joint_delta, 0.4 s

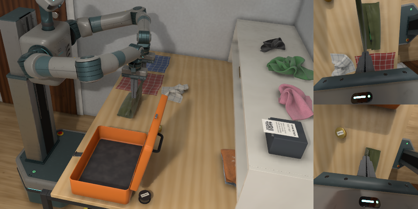R joints 111 29 -105 107 -74 81 -15, 562 -105 145, 0 -1 -100, -100 0 0, 2. L joints 103 28 -94 106 101 -89 -13, 566 87 145, 0 0 -100, -100 0 0, 2. Torso joints 587. Base. Camera 875 -1472 1068, -11 81 -57, 98 18 6

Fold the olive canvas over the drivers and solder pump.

R511516504589500489571501 L511514498588511513571501 T501 B500500500
